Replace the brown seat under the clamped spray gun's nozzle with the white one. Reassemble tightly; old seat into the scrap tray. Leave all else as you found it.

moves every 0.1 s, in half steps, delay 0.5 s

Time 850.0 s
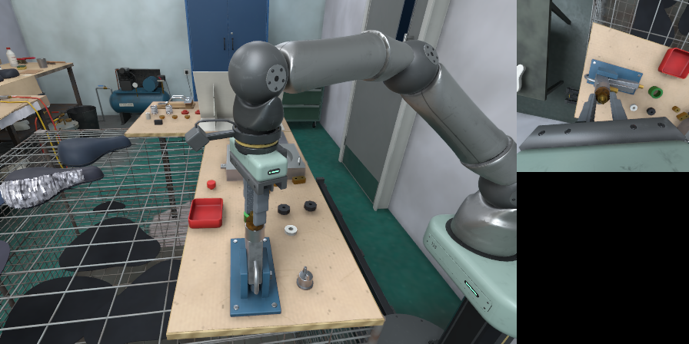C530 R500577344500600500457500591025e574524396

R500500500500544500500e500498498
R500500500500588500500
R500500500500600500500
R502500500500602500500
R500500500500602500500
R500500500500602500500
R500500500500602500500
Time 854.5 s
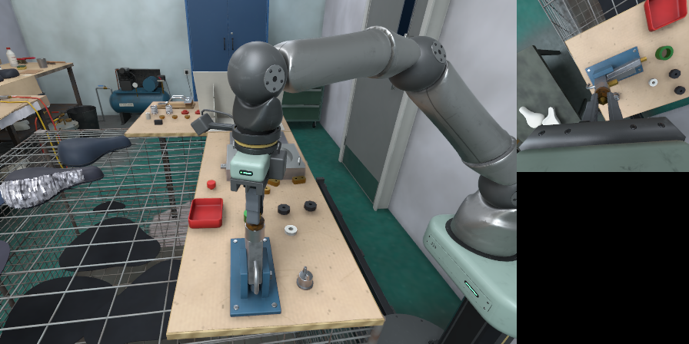C530 R500577344500600500503500600016e575522394

hold
R502474500500504500500
R507452505500510500500
R530460524500522500500
R548488544500532500500
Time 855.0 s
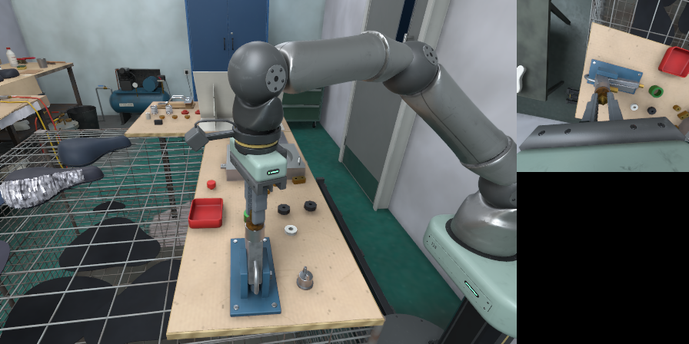C530 R500577344500600500458500591016e574524396

R558518550500536500500e557456554
R556542546500538500500
R551560542500538498500
R547570540500538498500
R544576537500538500500
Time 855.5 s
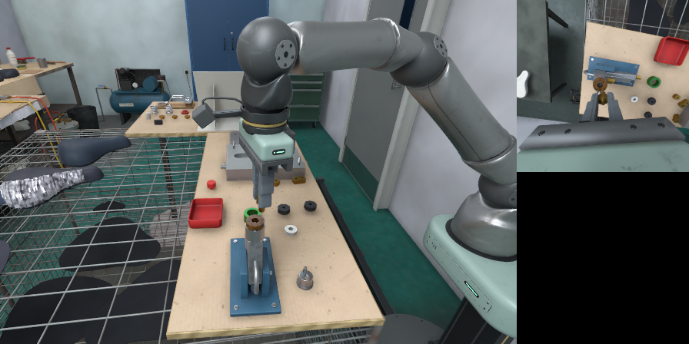C530 R506570349499600500473500596016e581517400

R544576537500536500500
R539576532500536500500
R532580527500536500500
R524584521500536500500
R514586513500534500500
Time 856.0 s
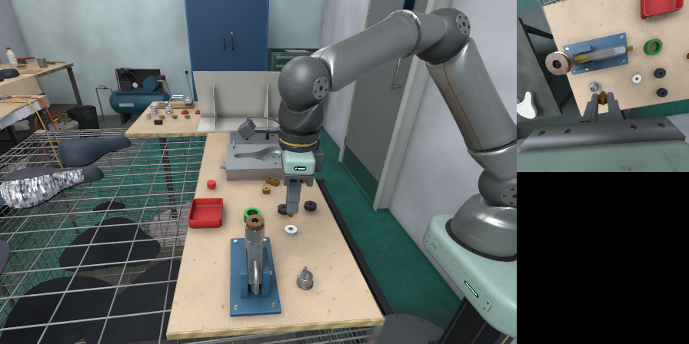C530 R520587361500600501510499600016e594509409

R505574505500522500500
R502554500
R502528500500502500500
R500508500
hold
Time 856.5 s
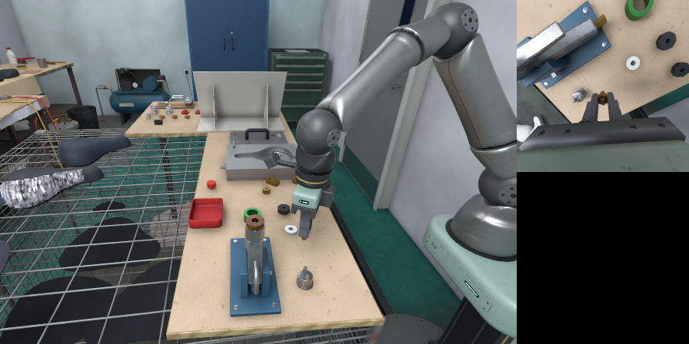C530 R528610368500600500543500590016e595508410

R500500500
hold
R500504500
R500510500
R500512500
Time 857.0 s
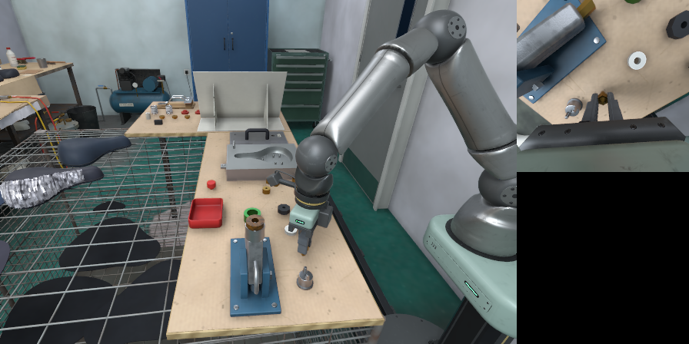C530 R528618368500600500546499589016e592511410

R500510500498500500500
hold
R500502500
hold
hold
R500500500
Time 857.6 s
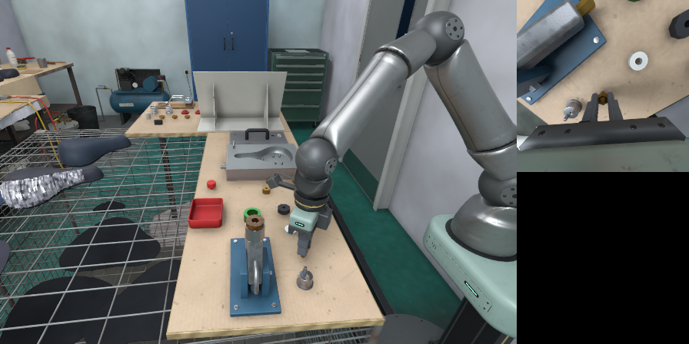C530 R528620368500600500546500589016e591512410

hold
hold
hold
R500500500500500500510
hold
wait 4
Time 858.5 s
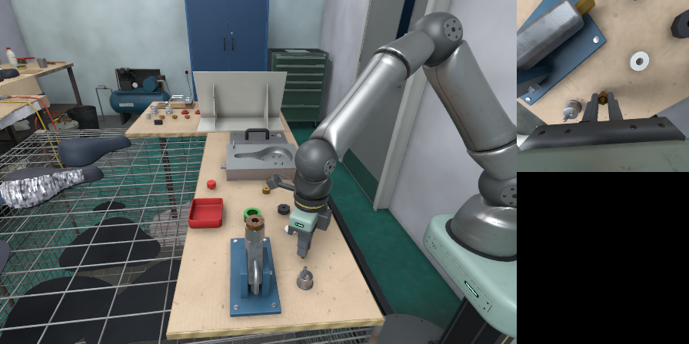C530 R528620368500600500546500589025e591512411

hold
hold
R500500498
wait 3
R500478500
R498454500501498504500
R494442499503492515500
R491440496503486525520
R485438493504484529500
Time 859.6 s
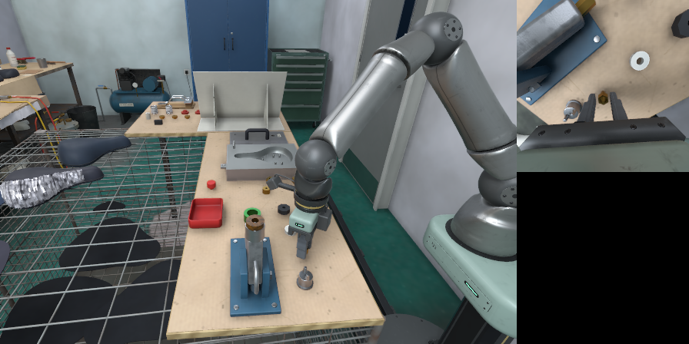C530 R528620368500600500546500589026e591512410

R480438488504484529500
R475440481506486530500
R472440476506486530500
R470440474506484530500
R468442473506484530500
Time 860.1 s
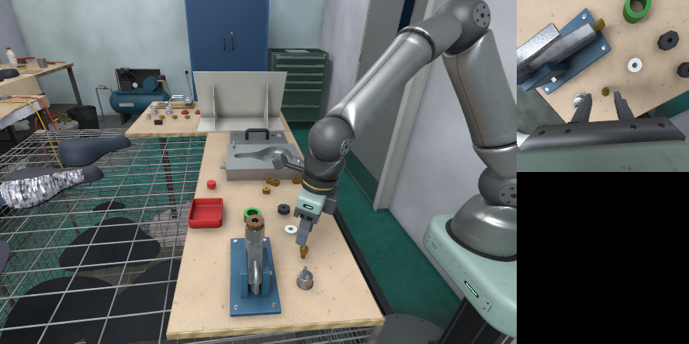C530 R526605367484599502538505592046e603503407

R469442472506486530500
R467444471506486530500
R465448469508486530500
R464456466508488530500
R461466460508488530500
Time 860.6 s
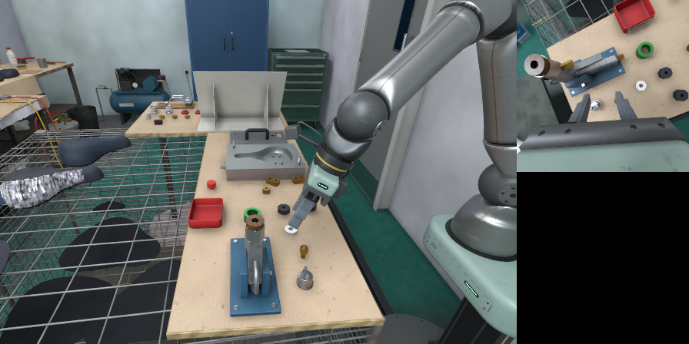C530 R519588360456590503522507597046e615496399

R459476459509488528500
R461486460507490526500
R470494468506492522500
R483498482504494511500
R495500495
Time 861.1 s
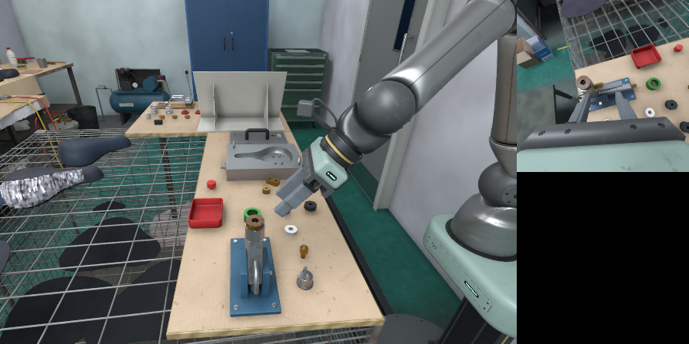C530 R509575351432574502508504600046e619494392

hold
hold
R488512500
R478524500
R480528500
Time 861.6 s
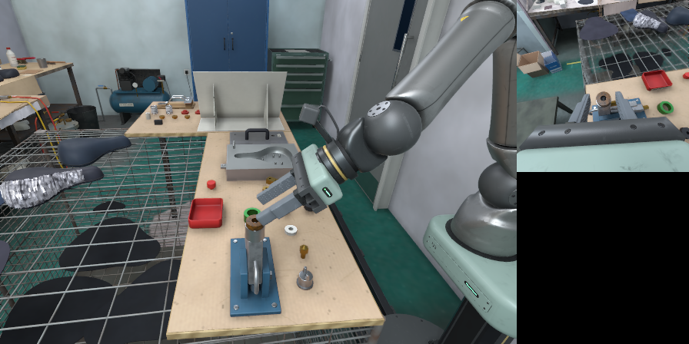C530 R502573344422563500501500600046e614496390

R492522500500500502500
R498514500
hold
hold
hold
R500498500500500500480
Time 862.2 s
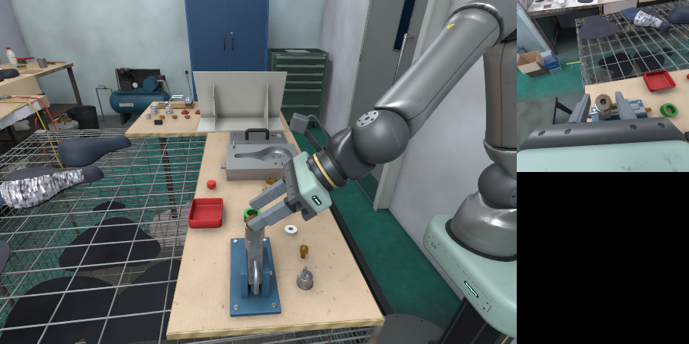C530 R498578344422563500501500600046e609498390

hold
R500500500
hold
hold
hold
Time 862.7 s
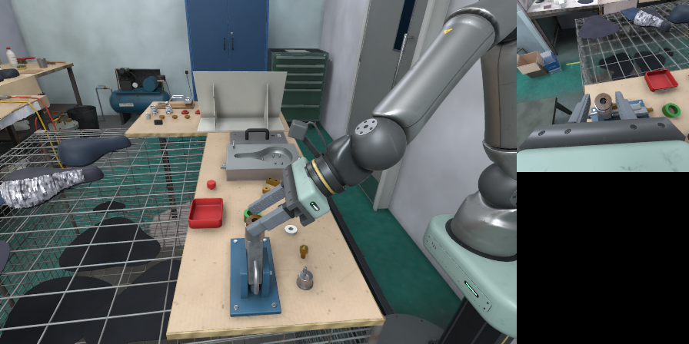C530 R498579344422563500501500600035e608498390

R496480509500502500500
R487466524500504500500
R472478550500506500500e496502520
R455502575500508500500
R449520586500510500500
R452530580500508500500
R452536580500508500500
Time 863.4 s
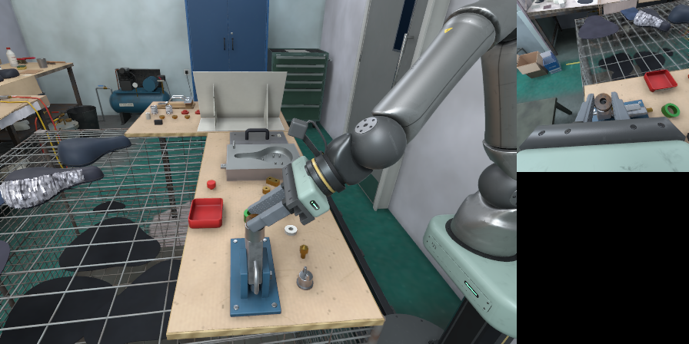C530 R498576346422562501502500600031e610497390

R452540580500508500500
R454538579500508502500
R454538579500508502500
R454538579502508500500e459532533
R454540579500510500500
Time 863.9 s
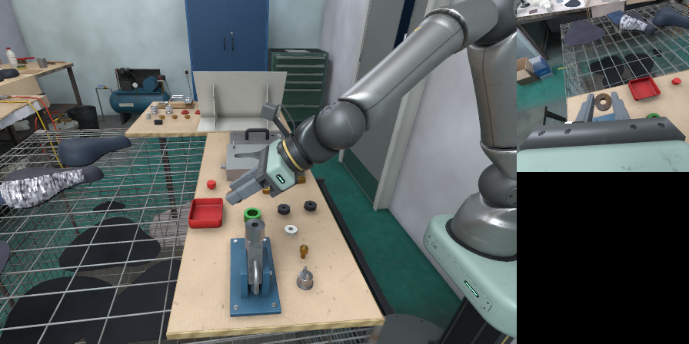C530 R485579366423563507509500600031e602502398

R454540579500510502500
R455544575500508502500
R463558562500508500500
R472570548500508500500
R485562524502506500500e466540516
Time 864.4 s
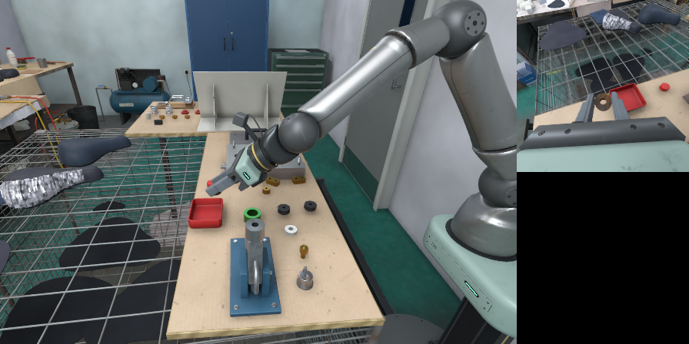C530 R472591388423563514517500599031e591510405

R497546507502504500500
R500524502
hold
hold
hold
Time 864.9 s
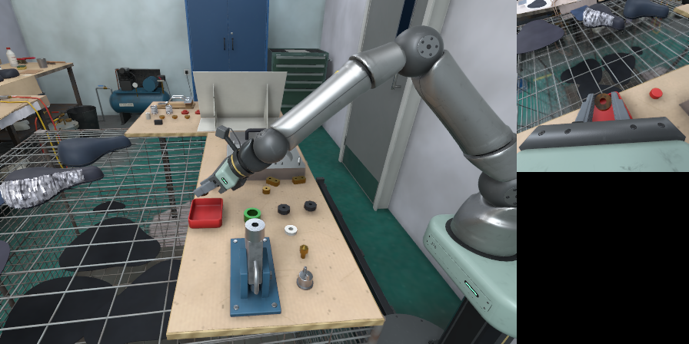C530 R462606405424563520525500597031e580521411

R500516498498500500500
R500534498
R500542498
R502540498
R502532500
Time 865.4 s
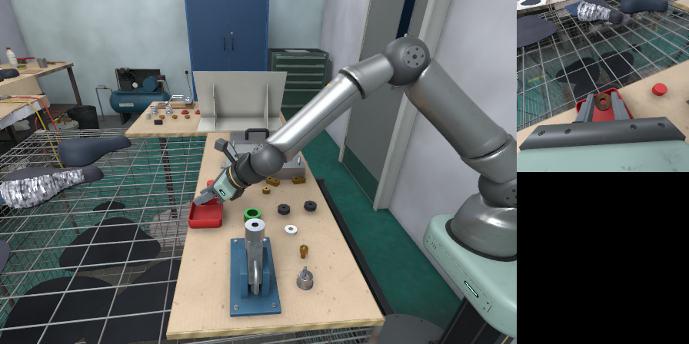C530 R462611405424562521526500596031e579523412

R500520502
R500510500
hold
hold
R500500500500500500510
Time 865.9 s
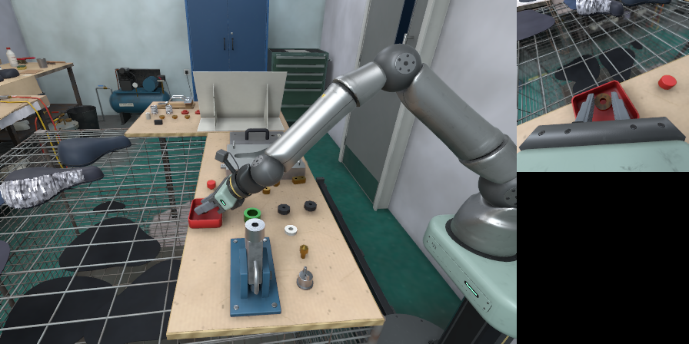C530 R462620405425562520526500597031e575528414

hold
hold
hold
hold
hold
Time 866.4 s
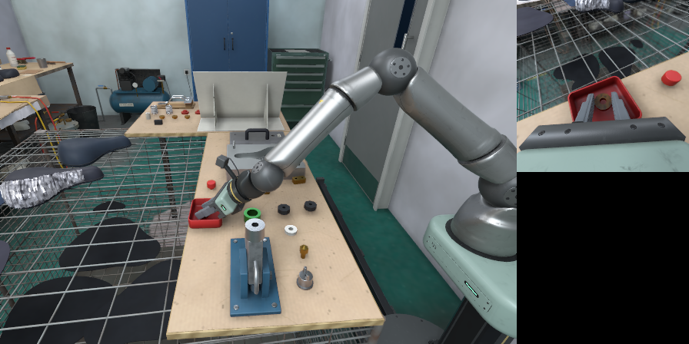C530 R462622405425562520526500596034e574529414

R500476500
R502452498
R517434495
R536434491500502498505e545446486
R566456484e553446492
R588486478498502498500e554450492
R596498478498504498500e553454492
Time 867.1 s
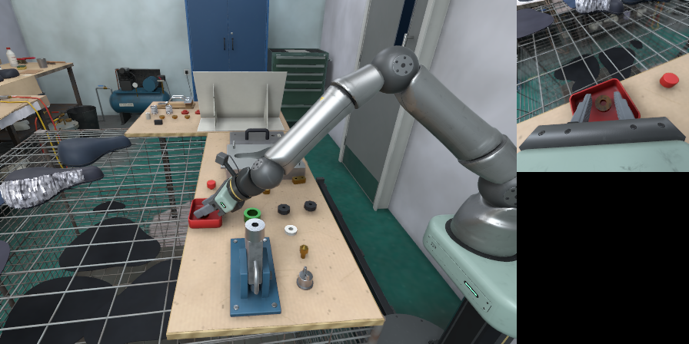C530 R463616405424562520526500596041e577526412

R598500476e553456490
R598502476500502498500e554458486
R600502477499502496500e554462484
R600502477
R599502474500502498500
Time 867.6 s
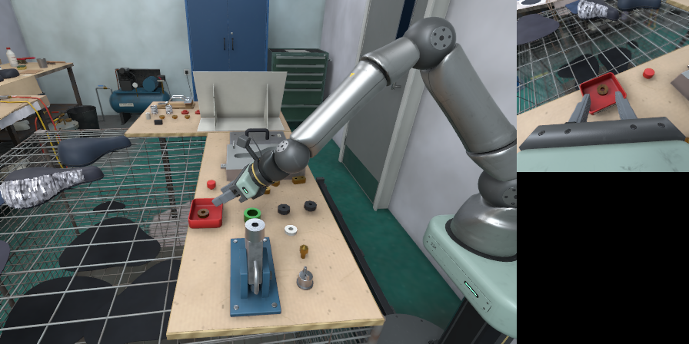C530 R481607400426563522528500596046e591511410

R596508476500504498500
R588516478
R553528488498502498500
R520536494
R502528498
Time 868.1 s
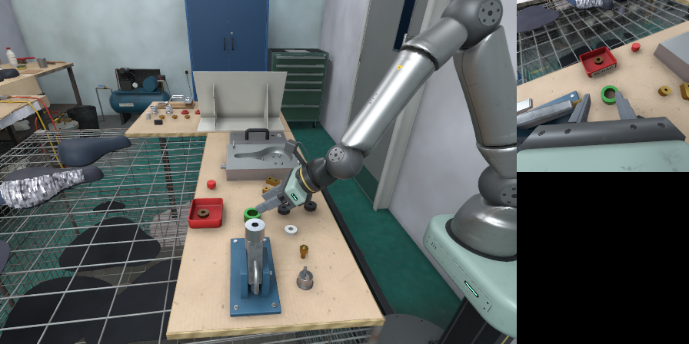C530 R509607394427565523530500595046e606501405

hold
hold
hold
R498522500
R498542498
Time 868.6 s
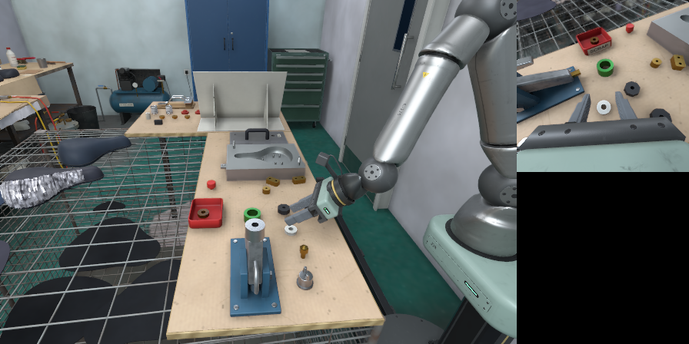C530 R522614391428566523531500595046e607500404

R498544500
R500532500
R500518500
hold
hold
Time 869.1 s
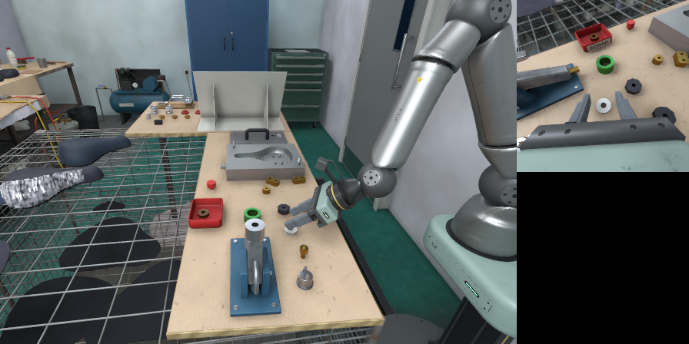C530 R521618391428566523531500595046e602503406

hold
R500500500502500500481
hold
hold
hold
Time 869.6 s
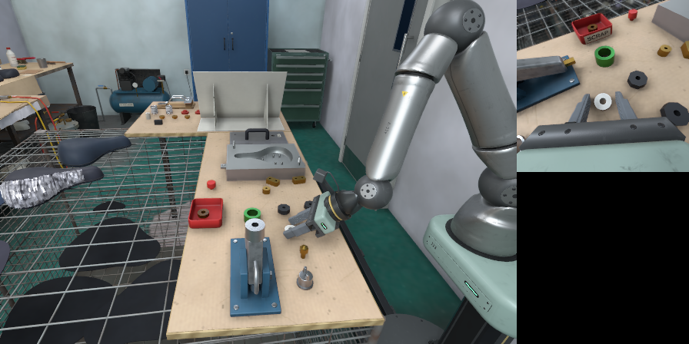C530 R521623391428566523531500595046e597506408

hold
R500500500498500500496
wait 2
R500476500
R498450498500498500500
R496426491500494500500
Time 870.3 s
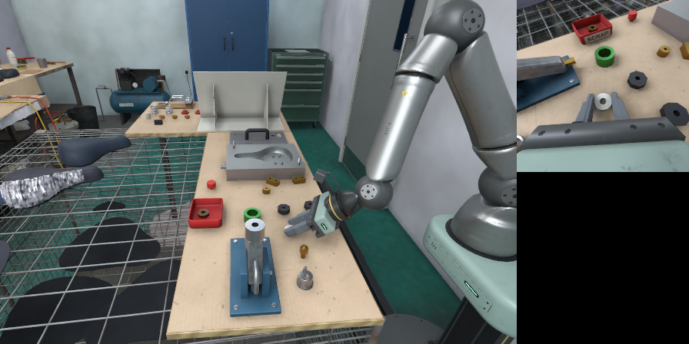C530 R521623391428566524531500595031e597506408

R491412482500490500500
R484410466500488500500
R475416450500488500500
R467424439500488500500
R466428432500488500500
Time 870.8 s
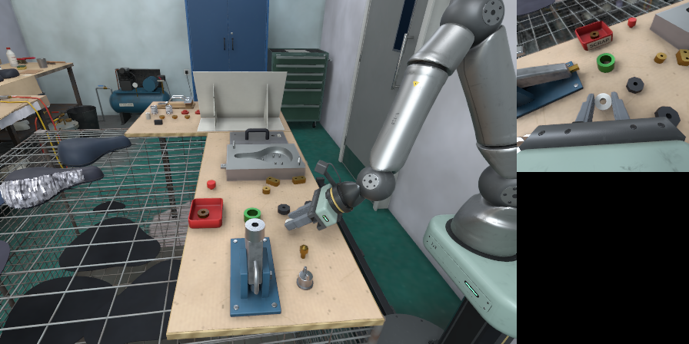C530 R521613390428566522529500596031e607500403

R465432430500488500500e508496489
R465432430500488500500e501500496
R465434430500488500500
R464436426500488500500
R460450421500488500500
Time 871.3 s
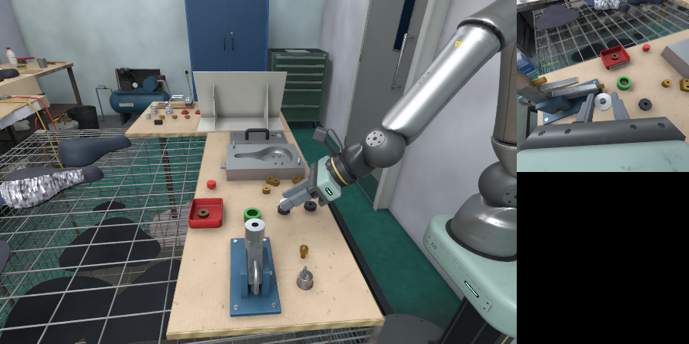C530 R514590376426566514518500598031e622493393

R459470419500488500500
R466504432500488502500
R477530453500490502500
R488532477
R497522493
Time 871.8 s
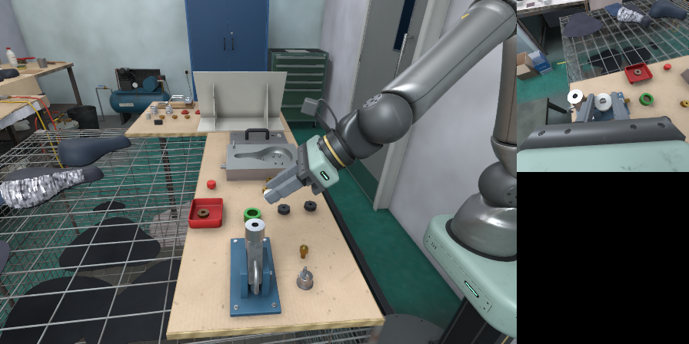C530 R504573355425566505507500600031e618494392

hold
hold
hold
R500500500
hold
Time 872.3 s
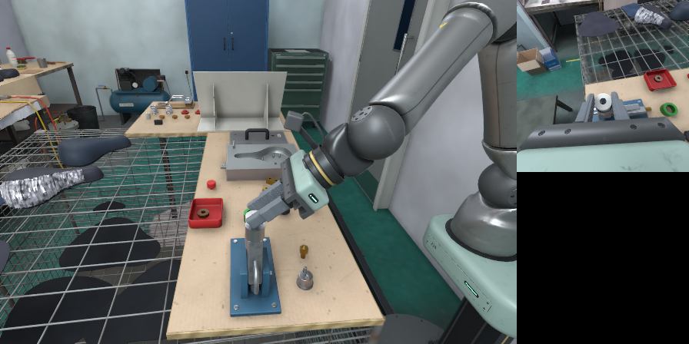C530 R498577344424565500501500600031e608498392

hold
R500504500
R500508500
R500508500
hold
R500502502
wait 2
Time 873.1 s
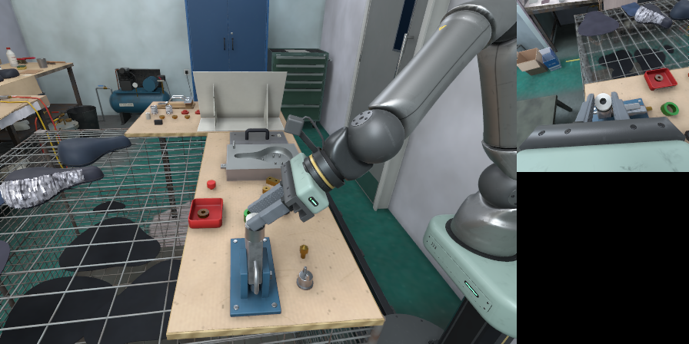C530 R498579344424565500501500600031e607498392

R500502500
R500502500500500498510
hold
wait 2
R502474500497504495500
R507454505496508487500
